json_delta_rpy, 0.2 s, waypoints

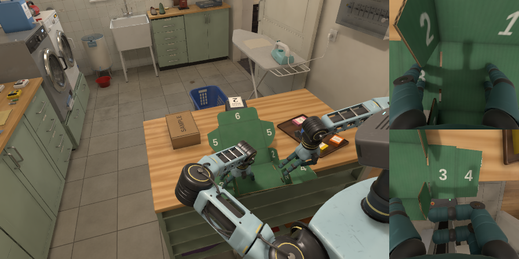R 391 -161 989, 11 -11 -99, -18 -98 9, 55, tips 18 -92 115, 19 -21 85, -19 -21 85, -19 -90 117. L 512 77 909, 26 -4 -96, -18 -98 0, 112, tips 18 66 131, 19 -66 131, -19 -66 131, -19 68 130. Base. Camera -93 470 1756, 74 -27 -62, -40 -91 -8

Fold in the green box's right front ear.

{"right": {"position": {"x": -55.6, "y": 13.9, "z": -5.2}, "rotation": {"roll": 2.7, "pitch": 9.1, "yaw": -3.5}, "thumb": {"thumb_x": -0.1, "thumb_y": 0.0, "thumb_z": 0.0}, "index": {"index_x": 0.0, "index_y": -0.1, "index_z": 0.1}, "middle": {"middle_x": 0.0, "middle_y": -0.1, "middle_z": -0.3}, "ring": {"ring_x": 0.0, "ring_y": -0.8, "ring_z": -0.6}}, "left": {"position": {"x": 0.2, "y": 0.3, "z": -8.8}, "rotation": {"roll": 0.9, "pitch": -0.5, "yaw": 0.1}, "thumb": {"thumb_x": 0.0, "thumb_y": -0.2, "thumb_z": 0.1}, "index": {"index_x": 0.0, "index_y": -0.4, "index_z": -0.1}, "middle": {"middle_x": 0.0, "middle_y": -1.3, "middle_z": -0.4}, "ring": {"ring_x": 0.0, "ring_y": -0.1, "ring_z": -0.4}}, "base": {"forward": 0.0, "left": 0.2, "turn_left": 0.0}}
